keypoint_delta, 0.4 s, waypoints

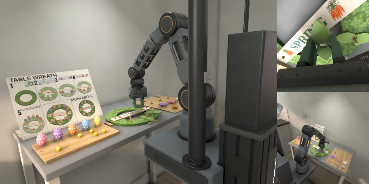R -15 292 1022, 1 100 1, 98 -1 21, 31. Base. Camera 347, -1 21 98, 100 6 0

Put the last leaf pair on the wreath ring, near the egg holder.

R468501411507500508492501490 B500500500
